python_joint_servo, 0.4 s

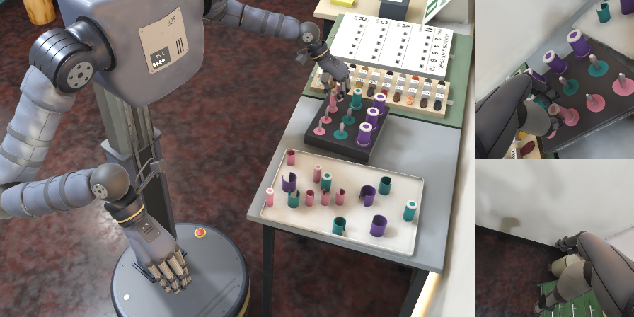R joints -10 41 5 136 31 -84 25, 405 -304 283, 0 0 -100, 100 0 0, 96, tips 15 -12 123, 21 106 124, 4 106 125, -13 107 122, -28 104 102. L joints -44 26 41 100 59 -42 -22, 242 559 108, 2 0 -100, -96 -27 -2, 14, tips 15 -33 125, 24 -62 125, 6 -61 125, -10 -43 56, -22 -42 51. Torso joints 915. Base. Camera 946 -647 1234, -48 50 -72, 74 67 -3
right.servo_j([-0.174, 0.708, 0.090, 2.381, 0.535, -1.472, 0.440])
right.gripper.move(0.096)
right.move_thumb(0.015, -0.012, 0.123)
right.move_index(0.021, 0.106, 0.124)
right.move_middle(0.004, 0.106, 0.125)
right.move_ring(-0.013, 0.107, 0.122)
right.move_little(-0.028, 0.104, 0.102)
left.servo_j([-0.764, 0.453, 0.711, 1.753, 1.033, -0.740, -0.392])
left.gripper.move(0.014)
left.move_thumb(0.015, -0.033, 0.125)
left.move_index(0.024, -0.062, 0.125)
left.move_middle(0.006, -0.061, 0.125)
left.move_ring(-0.010, -0.043, 0.056)
left.move_little(-0.022, -0.042, 0.051)
torso.move(0.915)
base.move(0.000, 0.000, 0.000)

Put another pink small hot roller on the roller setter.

right.servo_j([-0.173, 0.707, 0.088, 2.381, 0.534, -1.473, 0.441])
left.servo_j([-0.754, 0.449, 0.702, 1.739, 1.028, -0.731, -0.395])
left.gripper.move(0.000)
left.move_thumb(0.016, -0.042, 0.122)
left.move_index(0.023, -0.057, 0.123)
left.move_middle(0.006, -0.056, 0.123)
left.move_little(-0.021, -0.041, 0.051)
